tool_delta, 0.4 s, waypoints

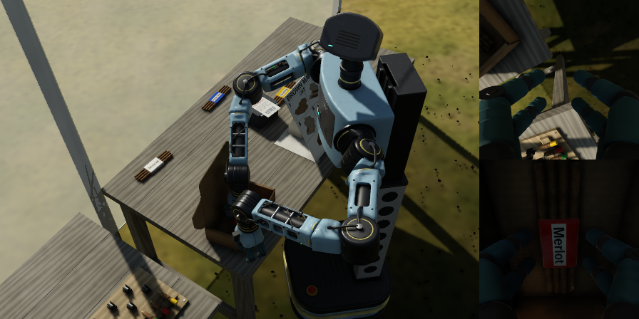R -73 1466 1046, 0 100 0, -91 0 42, 58, tips 19 -38 131, 19 37 131, -19 37 131, -19 -37 131. L -41 1305 802, 0 100 0, 46 0 -89, 30, tips 19 23 131, 19 -23 131, -19 -23 131, -19 23 131. Base. Camera 1495, -4 75 67, 100 6 0

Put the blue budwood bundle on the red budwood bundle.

R477498405500500501508t500496500i500504500m500504500r500496500 L500500500500500500499t500501500i500500501m500499500r500500499 B500500500
